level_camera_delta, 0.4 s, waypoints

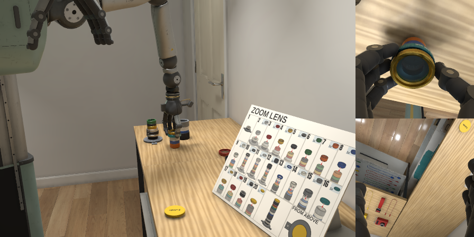R -215 15 752, 0 100 0, 77 0 64, 126, tips 0 -75 145, 23 74 147, 0 74 147, -23 74 147. L -36 444 1533, -1 100 0, 39 0 -92, 49, tips 0 31 144, 23 -28 146, 0 -36 147, -23 -26 146. Base. Camera 1363, -1 24 97, 100 5 0

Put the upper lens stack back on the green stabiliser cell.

L499454503500500500485t500474491i500514497m500519496r500511497 B500500500
